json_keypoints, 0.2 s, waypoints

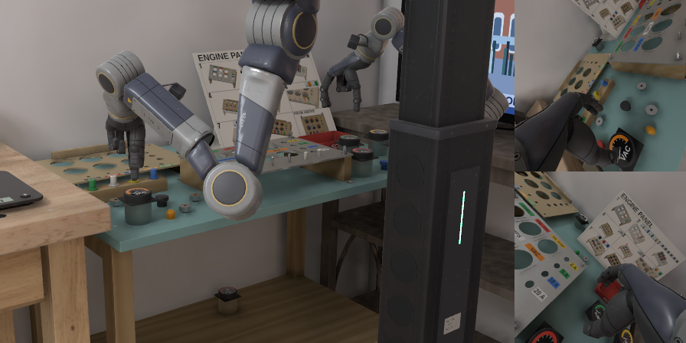R 391 -237 163, 0 0 -100, 98 21 0, 75, tips 15 1 124, 24 91 125, 6 91 125, -10 40 66, -22 39 60. L 351 367 104, 1 0 -100, -87 50 0, 75, tips 15 -1 124, 24 -91 125, 6 -91 125, -10 -40 66, -21 -39 60. Base. Camera -924 1022 500, 77 -58 -27, -60 -80 1
{"right": {"points": [390.8, -236.3, 283.0, 344.4, -246.6, 163.1, 436.8, -226.4, 162.9], "thumb": [15.1, 1.3, 124.4], "index": [23.9, 90.8, 125.4], "middle": [5.8, 91.0, 125.3], "ring": [-9.8, 40.1, 66.1], "little": [-21.6, 38.6, 60.0]}, "left": {"points": [350.3, 366.4, 223.6, 310.0, 390.2, 103.4, 392.0, 343.1, 103.8], "thumb": [15.2, -1.3, 124.4], "index": [23.8, -90.8, 125.4], "middle": [6.0, -90.8, 125.3], "ring": [-9.6, -39.8, 66.0], "little": [-21.4, -38.6, 60.0]}, "base": [0.0, 0.0, 0.000]}

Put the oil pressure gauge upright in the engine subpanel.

{"right": {"points": [347.4, -235.2, 253.0, 307.8, -255.1, 133.0, 387.3, -215.7, 133.0], "thumb": [15.1, 4.2, 123.5], "index": [23.7, 88.5, 125.3], "middle": [5.8, 89.0, 125.3], "ring": [-9.8, 40.1, 66.7], "little": [-21.5, 38.6, 59.0]}, "left": {"points": [319.0, 380.5, 209.6, 280.5, 402.7, 89.7, 357.5, 358.8, 89.6], "thumb": [15.1, -4.4, 123.6], "index": [23.8, -88.5, 125.3], "middle": [6.0, -87.8, 125.3], "ring": [-9.6, -40.8, 66.0], "little": [-21.4, -38.6, 59.0]}, "base": [0.4, -0.1, 0.000]}
